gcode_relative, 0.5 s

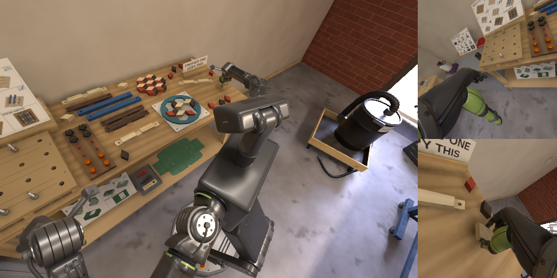R 427 -768 40, 0 -1 -100, 31 -95 1, 16, tips 15 25 124, 15 69 125, 7 43 71, -10 40 63, -21 40 57. L 332 426 284, 1 1 -100, -97 -26 -1, 96, tips 15 12 123, 21 -106 124, 4 -106 125, -13 -107 122, -28 -104 102. Base. Camera 11 356 889, 22 -58 -79, -85 -51 14

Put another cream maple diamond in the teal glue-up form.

T1 G91 G1 X7.0 Y48.8 Z33.7 A0.5 B0.2 C15.0 S1.8
T1 M100 (index) 0.7 -1.8 -0.5
T1 M100 (middle) 0.2 0.1 -5.9
T1 M100 (ring) 0.2 1.2 -5.3
T1 M100 (little) -0.7 0.9 -2.9
